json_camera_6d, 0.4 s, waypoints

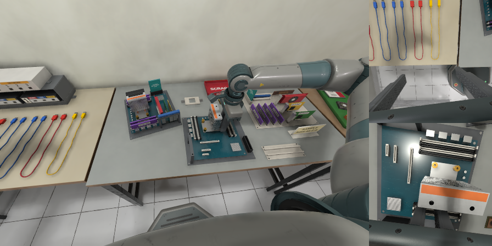R 177 18 648, 0 62 78, -10 -78 62, 17. L -556 5 317, 0 62 79, 97 -18 14, 128. Base. Head -12 52. Camera 559, 0 -62 -79
{"right": {"position": [0.177, 0.018, 0.648], "rotation": [-0.995, 0.079, -0.058, -0.098, -0.780, 0.619], "gripper": 0.017}, "left": {"position": [-0.556, 0.005, 0.317], "rotation": [-0.226, -0.765, 0.603, 0.974, -0.175, 0.142], "gripper": 0.128}, "base": [0.000, 0.000, 0.000], "head": [-0.201, 0.902]}

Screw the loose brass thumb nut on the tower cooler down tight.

{"right": {"position": [0.190, 0.018, 0.647], "rotation": [-0.995, 0.079, -0.067, -0.103, -0.782, 0.614], "gripper": 0.016}, "left": {"position": [-0.556, 0.005, 0.317], "rotation": [-0.226, -0.765, 0.603, 0.974, -0.176, 0.141], "gripper": 0.128}, "base": [0.000, 0.000, 0.001], "head": [-0.201, 0.902]}
